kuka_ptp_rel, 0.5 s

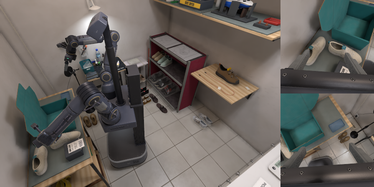R joints -5 -20 20 109 -28 73 32, 339 -219 473, 49 -8 -87, -15 -99 1, 110. L joints 47 8 18 108 34 46 -107, 460 326 303, 54 -46 -70, -73 -67 -12, 88. Torso joints 576. Base. Camera -74 868 1094, -11 -70 -70, -98 19 -4

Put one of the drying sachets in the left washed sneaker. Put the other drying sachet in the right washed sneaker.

R: PTP_REL {A1 6.95, A2 5.61, A3 12.13, A4 -2.24, A5 -8.20, A6 8.87, A7 29.19}
L: PTP_REL {A1 -3.49, A2 -21.07, A3 5.52, A4 5.21, A5 -9.91, A6 8.05, A7 28.77}
